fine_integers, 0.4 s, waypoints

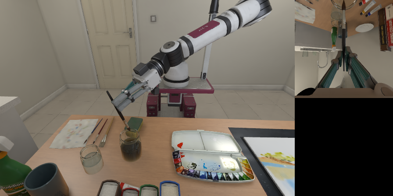R 849 -217 992, 60 -66 -45, 74 67 0, 8. Camera 1223 -80 1218, -87 -11 -49, -10 99 -4
84900,-21719,99238,8459,18920,-5196,752

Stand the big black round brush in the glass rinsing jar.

84480,-21437,91411,8376,18861,-5173,0
